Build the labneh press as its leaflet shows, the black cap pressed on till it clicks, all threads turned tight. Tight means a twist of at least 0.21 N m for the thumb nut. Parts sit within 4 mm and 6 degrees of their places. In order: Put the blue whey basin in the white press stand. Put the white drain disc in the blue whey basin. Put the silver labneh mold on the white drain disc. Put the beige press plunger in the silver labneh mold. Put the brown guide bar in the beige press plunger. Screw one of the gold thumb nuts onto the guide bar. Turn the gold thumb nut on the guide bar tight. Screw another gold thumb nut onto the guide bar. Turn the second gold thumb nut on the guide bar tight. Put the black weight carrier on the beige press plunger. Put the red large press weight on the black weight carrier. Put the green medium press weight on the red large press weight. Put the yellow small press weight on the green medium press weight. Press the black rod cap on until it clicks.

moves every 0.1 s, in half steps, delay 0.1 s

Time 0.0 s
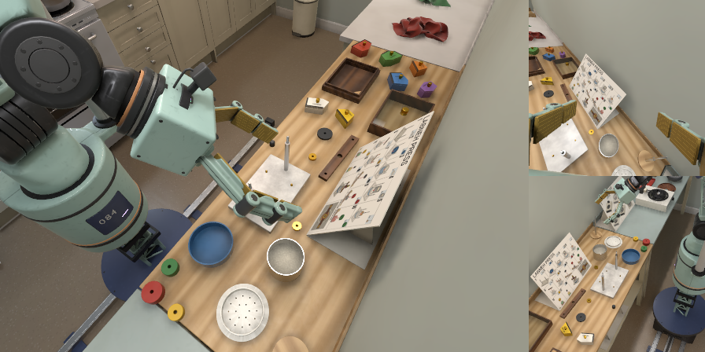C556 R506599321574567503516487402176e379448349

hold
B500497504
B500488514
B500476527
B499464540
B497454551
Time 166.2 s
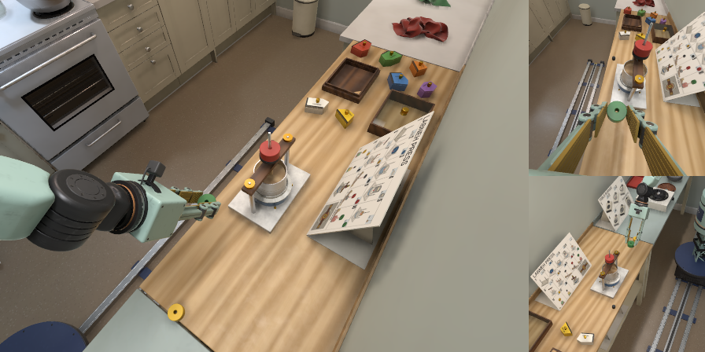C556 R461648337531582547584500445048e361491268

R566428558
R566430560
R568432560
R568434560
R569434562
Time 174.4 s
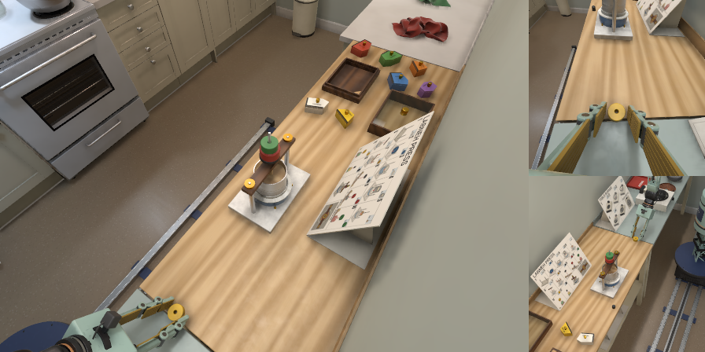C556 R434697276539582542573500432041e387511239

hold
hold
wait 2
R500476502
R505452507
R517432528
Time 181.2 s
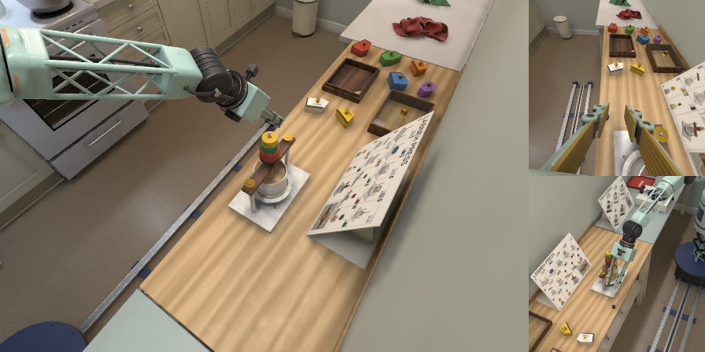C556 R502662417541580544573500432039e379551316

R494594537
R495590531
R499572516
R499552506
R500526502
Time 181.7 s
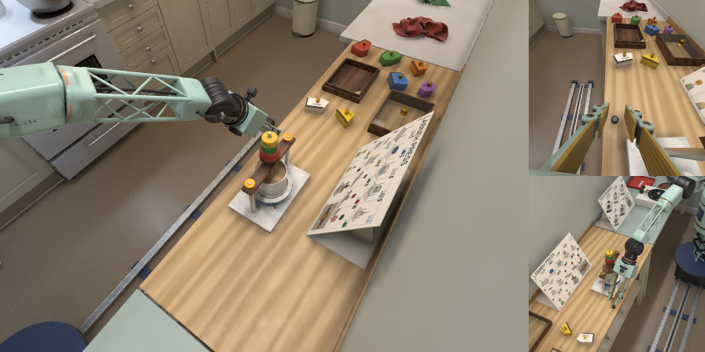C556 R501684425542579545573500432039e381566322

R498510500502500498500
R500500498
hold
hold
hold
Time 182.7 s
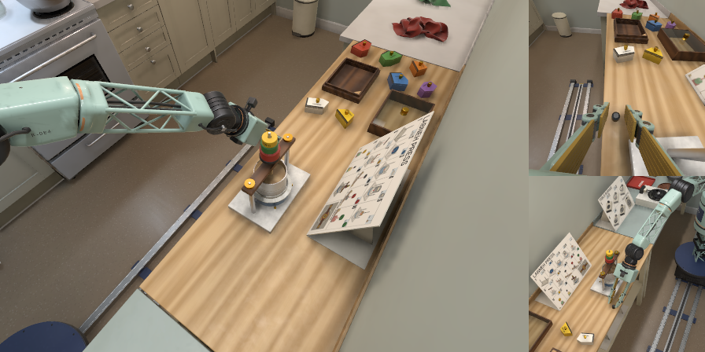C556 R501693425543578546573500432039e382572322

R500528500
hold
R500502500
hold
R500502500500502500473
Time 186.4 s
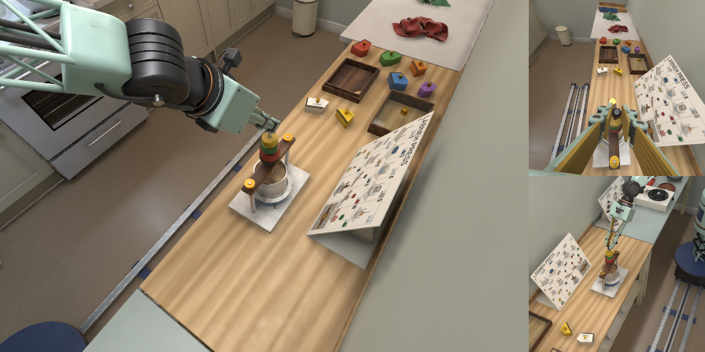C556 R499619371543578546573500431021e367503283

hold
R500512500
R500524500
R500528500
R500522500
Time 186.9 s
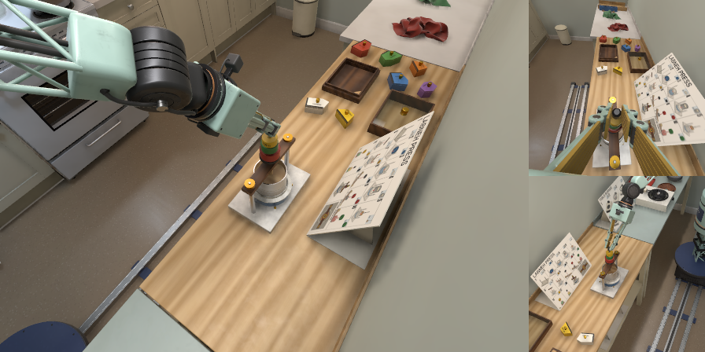C556 R499623371543578546573500431021e368505284

R500518500
R500520500
R498516500
hold
hold
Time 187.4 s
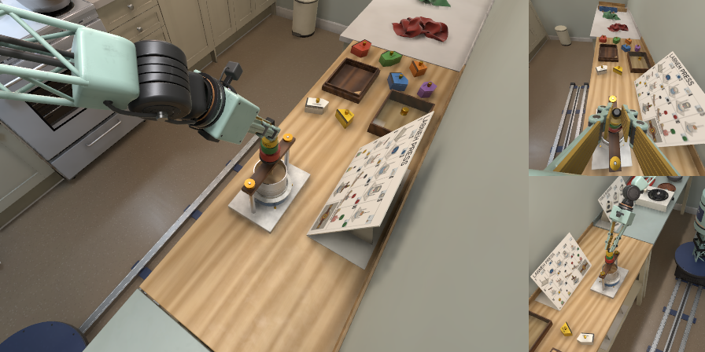C556 R499625371544577546573500431021e369506284

R500506500
R500498500
R500496500
hold
hold
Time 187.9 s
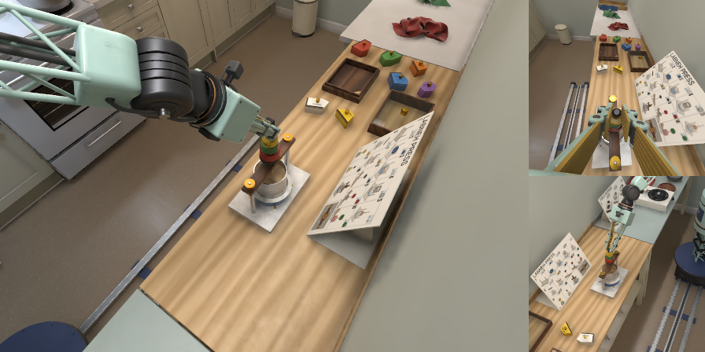C556 R499625371543578546573500431021e369506284

R500498500
R500500500500500500525
hold
hold
R500502500
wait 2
R498496498
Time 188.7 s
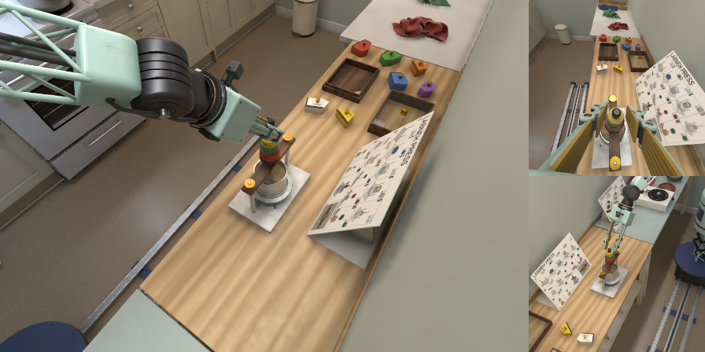C556 R499625371543578546573500431046e369506284

R491482491
R483464482
R475442472
R470430466
R466426465
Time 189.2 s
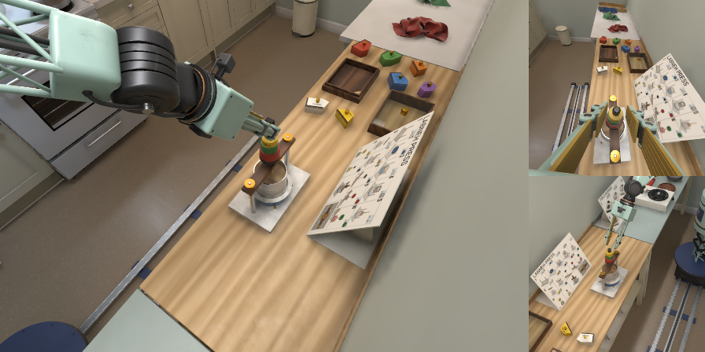C556 R495616367544577546573500431046e362496279

R469430469
R477446473
R485464480
R494484491
hold
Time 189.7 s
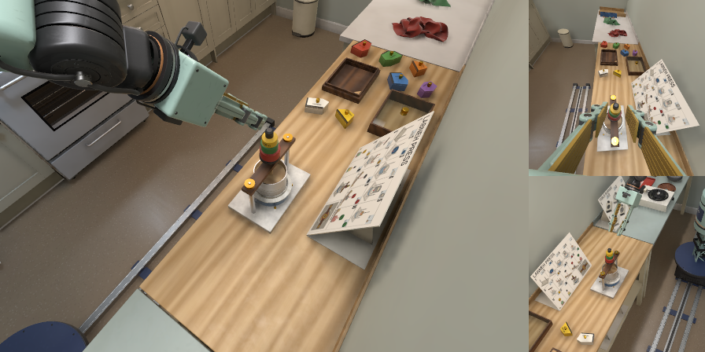C556 R488601360544577546573500431046e354487273

hold
hold
R498500500
hold
hold
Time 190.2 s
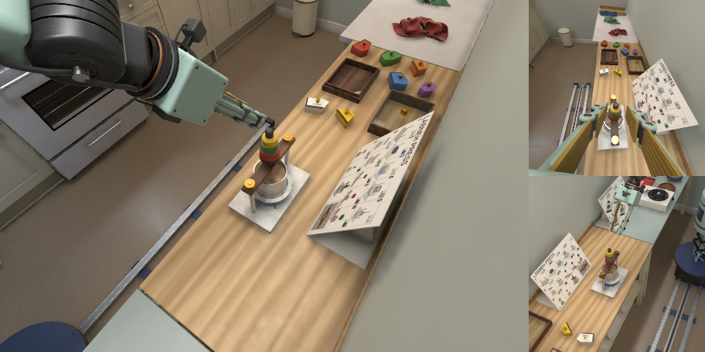C556 R488601360543578546573500431046e354487273

hold
hold
hold
hold
hold
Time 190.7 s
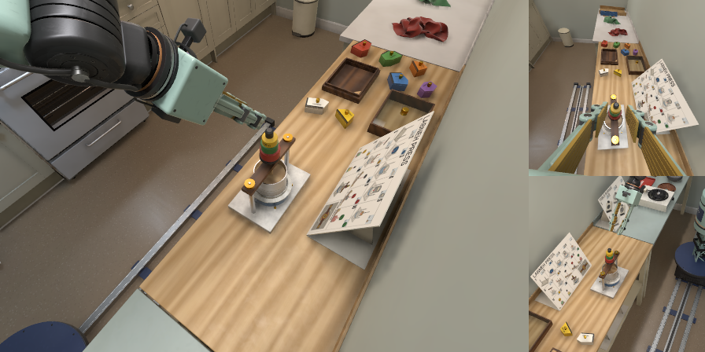C556 R488601360543578546573500431046e354487273

hold
hold
hold
hold
hold
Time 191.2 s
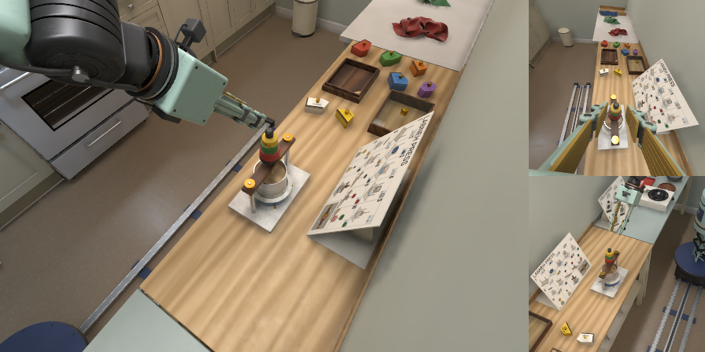C556 R488601360543578546573500431046e354487273

done
